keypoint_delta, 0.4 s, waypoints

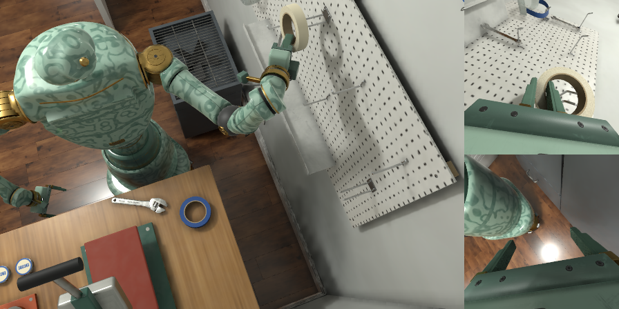R -778 1673 345, 47 88 5, -13 12 -98, 110. L 145 823 588, 31 25 92, -4 -96 27, 20. Camera 2252, 0 95 33, 100 0 0

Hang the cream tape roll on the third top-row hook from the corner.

R500500500499500500500500500 L541515515501522493499484504
